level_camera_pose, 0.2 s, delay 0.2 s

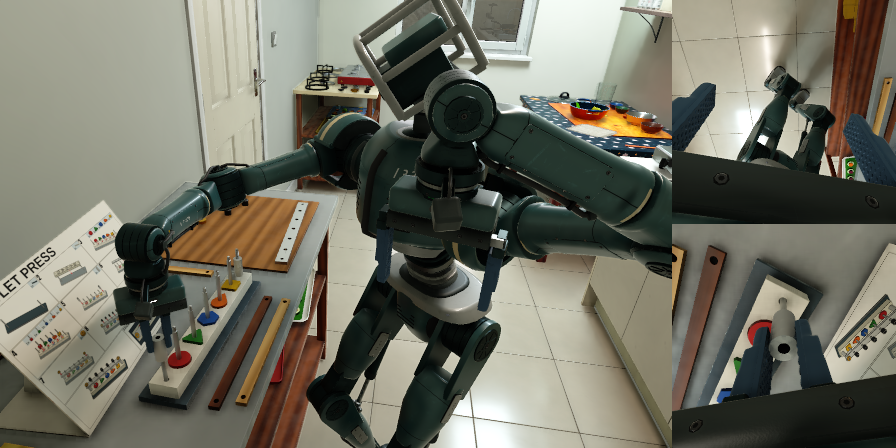R -310 600 660, 0 100 -2, -88 -1 -48, 20. L 121 316 455, 0 100 0, -90 0 43, 110. Base. Camera 740, 1 47 88, 100 -3 0
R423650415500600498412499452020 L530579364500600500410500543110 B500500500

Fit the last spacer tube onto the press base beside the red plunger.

R423657415500600498412499452000
